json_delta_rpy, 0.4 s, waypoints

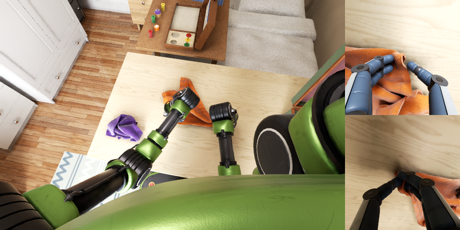R 321 -325 47, 12 6 -99, 4 100 6, 0, tips 0 -8 145, 12 -1 146, -12 5 147. L 424 -119 19, -2 -7 -100, 38 92 -7, 28, tips 0 18 146, 12 -26 146, -12 -27 146. Base. Head -15 66. Camera 89 -17 850, 39 -10 -91, -26 -97 0

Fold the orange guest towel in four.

{"right": {"position": {"x": 0.3, "y": 0.0, "z": 0.0}, "thumb": {"thumb_x": 0.0, "thumb_y": 27.9, "thumb_z": -17.6}, "index": {"index_x": 0.0, "index_y": -21.4, "index_z": -13.2}, "middle": {"middle_x": 0.0, "middle_y": -23.7, "middle_z": -13.3}}, "left": {"position": {"x": 0.4, "y": 1.5, "z": -2.7}, "rotation": {"roll": 0.4, "pitch": -0.1, "yaw": 0.0}, "grip": 0.17, "thumb": {"thumb_x": 0.0, "thumb_y": -8.0, "thumb_z": 0.0}, "index": {"index_x": 0.0, "index_y": -0.8, "index_z": 0.1}, "middle": {"middle_x": 0.0, "middle_y": -1.4, "middle_z": 0.3}}}
